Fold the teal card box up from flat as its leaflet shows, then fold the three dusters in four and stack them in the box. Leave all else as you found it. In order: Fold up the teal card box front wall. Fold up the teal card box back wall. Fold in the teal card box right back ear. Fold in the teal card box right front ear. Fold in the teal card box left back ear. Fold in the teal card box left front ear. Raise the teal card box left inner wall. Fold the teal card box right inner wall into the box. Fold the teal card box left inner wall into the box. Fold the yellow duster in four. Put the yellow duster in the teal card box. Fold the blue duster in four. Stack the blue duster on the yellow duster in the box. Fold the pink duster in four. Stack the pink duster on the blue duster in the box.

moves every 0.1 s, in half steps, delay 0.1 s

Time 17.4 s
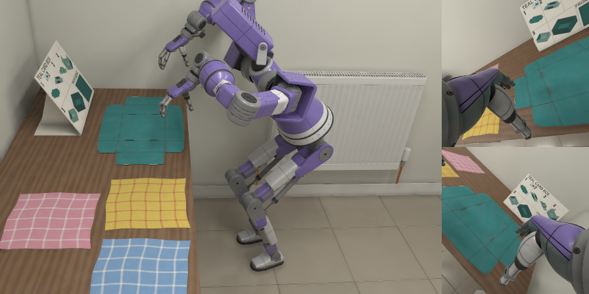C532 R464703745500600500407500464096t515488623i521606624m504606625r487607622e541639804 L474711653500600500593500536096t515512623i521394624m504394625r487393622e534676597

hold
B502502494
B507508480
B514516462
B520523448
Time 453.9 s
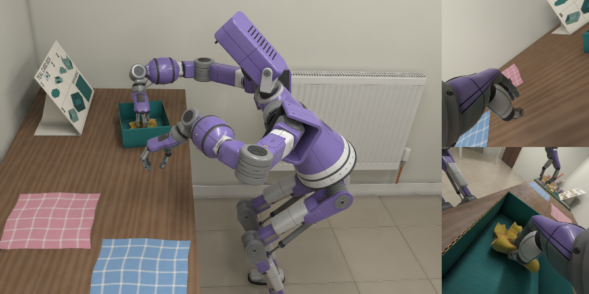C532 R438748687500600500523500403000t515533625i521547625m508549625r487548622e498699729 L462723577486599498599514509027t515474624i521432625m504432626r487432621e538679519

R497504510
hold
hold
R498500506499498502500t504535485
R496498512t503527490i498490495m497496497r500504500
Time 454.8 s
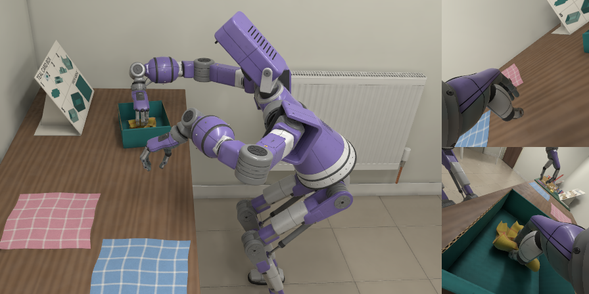C532 R436748692500600500524500403004t515536624i521554625m505555625r487558622e498700729 L462723577486599498599514509027t515474624i521432625m504432626r487432621e538679519

R496480512t500496501i500505500m499505501r500504500
R497472508t500499500m500501500e498480499
R499472504i500498500
R500472500i500499500
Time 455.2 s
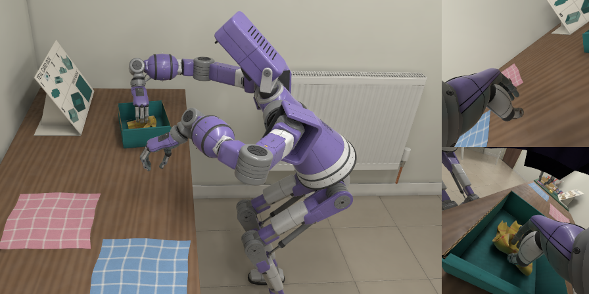C532 R435744695499600500524500403022t515528625i521566625m504565625r487565622e497696728 L462723577486599498599514509027t515474624i521432625m504432626r487432621e538679519

R501474498
R501472498
R501472498
R500474497
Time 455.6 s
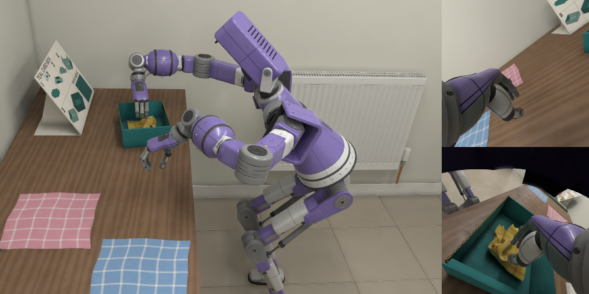C532 R435738695499600500524500403021t515529624i521565625m504565625r487565622e497694728 L462724577486599498599514509027t515474624i521432625m504432626r487432621e538679519

R501474496
R502474494
R502478494
R501484496
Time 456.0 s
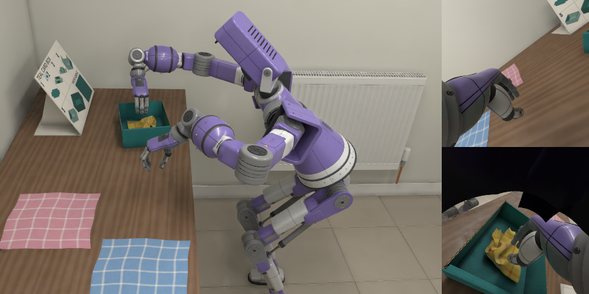C532 R436733694499600500524500403021t515529624i521565625m504565625r487565622e497692728 L462723577486599498599514509027t515474624i521432625m504432626r487432621e538679519

R500492497
hold
hold
R498494499500506500500t500503500i500497500m500497500r500497500
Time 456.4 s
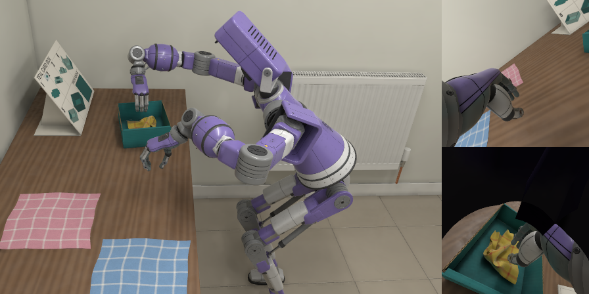C532 R436731694500600500524500403021t515529624i521565625m504565625r487565622e497692728 L462723577486599498599514509027t515474624i521432625m504432626r487432621e538679519

R497486498500514500500i500498500m500499500r500496500
R494476498500524500500t501514496i500493498m500497499
R492472497500530500500t500501500i500499500m500499500
R494472495500534500500t501508497i500495498m500497499e518484523
